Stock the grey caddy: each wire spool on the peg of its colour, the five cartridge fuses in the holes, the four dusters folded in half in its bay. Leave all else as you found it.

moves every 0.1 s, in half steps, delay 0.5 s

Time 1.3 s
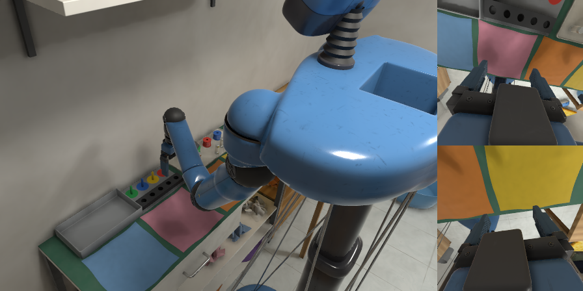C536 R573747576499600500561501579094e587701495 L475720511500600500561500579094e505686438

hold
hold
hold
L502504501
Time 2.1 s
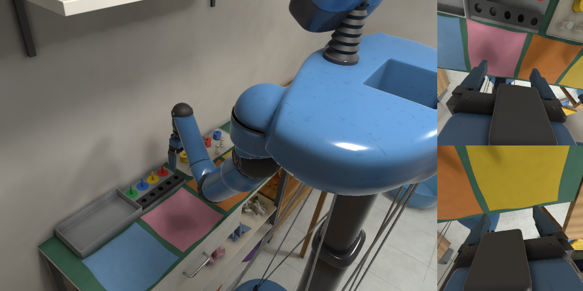C536 R579746581500600500562500578094e594701503 L480720518500600500562500578094e510686448

R501500502e497530510 L502530501e500532500
Re498526508 L501526502e500528500
R500502500e498520506 L500520500e500520500
Re499510504 L499510498e500510500
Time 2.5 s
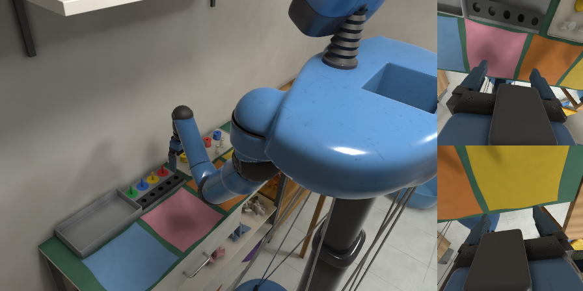C536 R578746580500600500562500578094e594703504 L480724518500600500562500578094e510689448

hold
R501498498 L500500500
hold
hold
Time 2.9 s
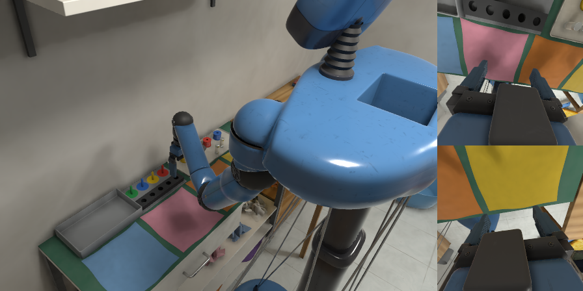C536 R579746581500600500562500578094e594709505 L480730518500600500562500578094e510695448

R498500501
R485496502501500502500 L492500492503504503500
R468490502503500505500 L481498485504508507500
R454484502505500505500 L475498479506512510500
R447482505507500506500 L469496475507516512500
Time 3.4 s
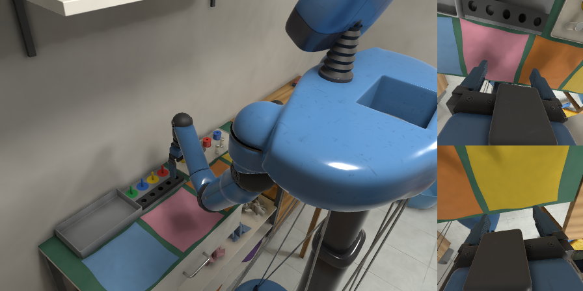C536 R579746580500600500562500578094e594711505 L480731518500600500562500578094e510697448

R441482505506500508500 L466496471509518513500
R434480506506500510500 L462496470509518515500
R433480505506500510500 L461496467509520515500
R431480505506500508500 L462496465506522516500
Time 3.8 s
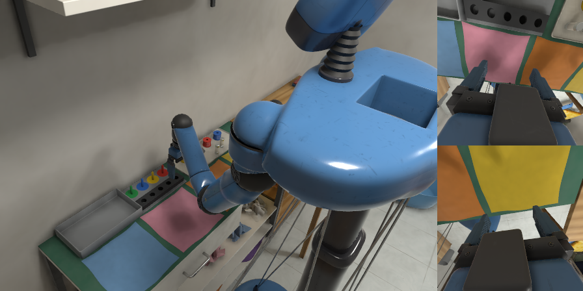C536 R574745581497600501562501578094e593710506 L477731516497600503565500576094e511699445

R431478505506500508500 L460494463504522516500
R431478505506500508500 L462494465505522514500
R435482504506500508500 L464494466503520513500
R439484503506500508500 L466494462501520513500
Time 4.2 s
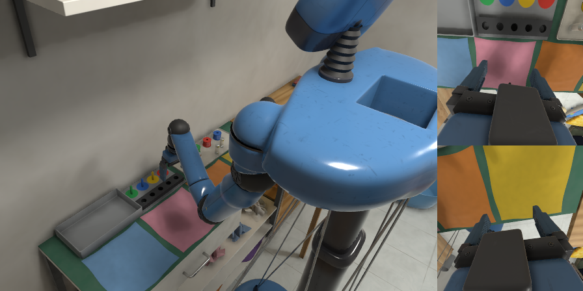C536 R562741582492600506562500578094e590710508 L470730510488599509574502568094e511702439

R444484500504500507500 L470492463499522512500
R446484500503500505500 L470494463497524510497
R444486502503500505500 L471492461497524510500
R442486501505498505496 L470490457495526511494
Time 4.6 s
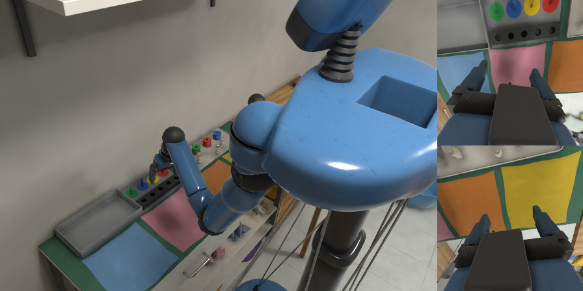C536 R545736583486598511562500578094e585708511 L461729502479596518585509552094e512706430

R442484499505498505500 L468488455495528511500
R443486497503500505493 L469488453495528511497
R440486499503500505500 L471486453495528511500
R440486499503500505500 L471484453493530513496
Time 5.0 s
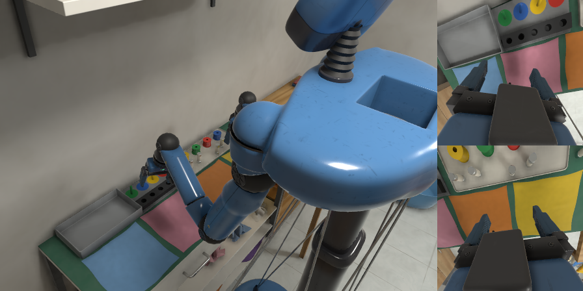C536 R532733584482597514562500578094e580707513 L454727494474594521591517537094e512708424

R442484499505500505500 L471486451491530512500
R445486498503500505494 L471486451491530512495
R445486498503500505500 L471484453493530513500
R445488498503500503497 L471484453493530513496
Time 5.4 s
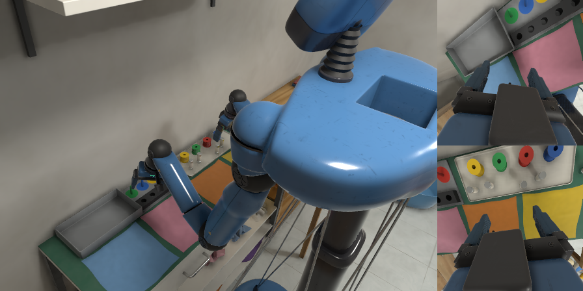C536 R519730584479596517562500578091e575705515 L447724483471593524595526516085e512709419

R447486498503500503500 L475484454491530510500
R451488498503500505500 L477486455491528510496
R455490497503500505500 L478486459491526510500
R457490499503500503495 L479486461491524510496
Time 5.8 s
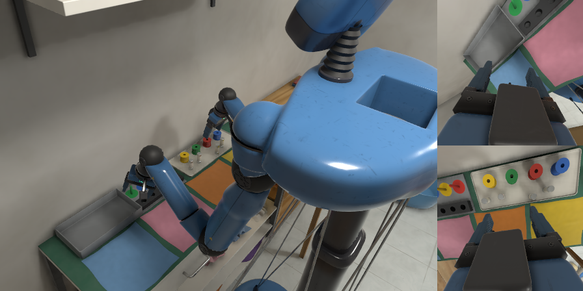C536 R508727584476595519562500578081e570703517 L441722474469592525594534495076e512710416

R461490498 L481488464493522511500
R466492497501500502500 L482488466494520509500
R469492498 L485490471494518507500
R476494498501500502497 L488490476494516507496
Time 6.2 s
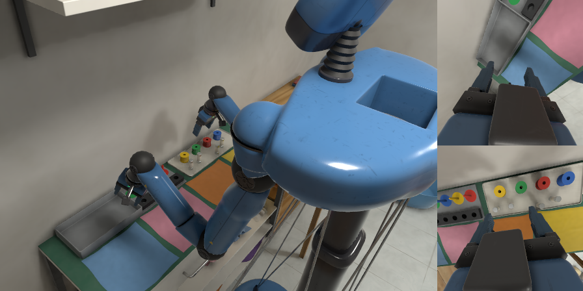C536 R496725583473594521562500578078e564700519 L435718464467590527587541471068e511710413

R482494499 L491492479495512505500
R486496498 L494494484495508503500
R492498500 L498496493498506501500
L499498498
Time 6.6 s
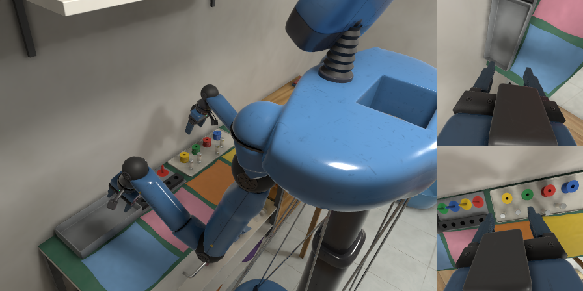C536 R487723583472593523562500578073e559697520 L431716456465589528577544455064e510710411

hold
hold
hold
hold
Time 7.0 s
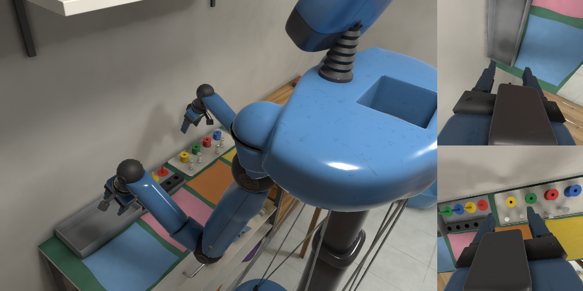C536 R482722583471593523562500578070e556695520 L429714451464589528571545445060e508710410

R501498498
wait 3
R501504498 L500502500
R500514500e501516498 L500514500e500514500
R500528500e500530500 L500528500e500530500
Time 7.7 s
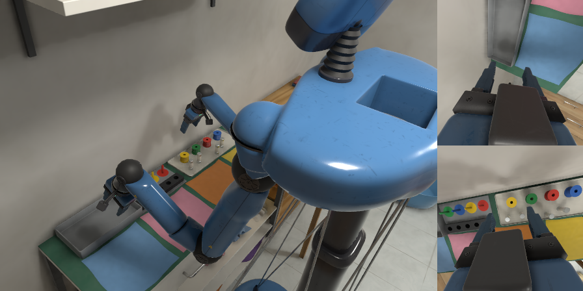C536 R482722582471593523562500578070e556695520 L428714451465589528570545444060e508710410

R500540500e500540500 L500540500e502540499
R500548500e502542499 L500548500e507542498
R500550500e503544497 L502550501e507542498
R500542500e502542499 L502542499e502540499
R500536500e500540500 L501536498e500540500
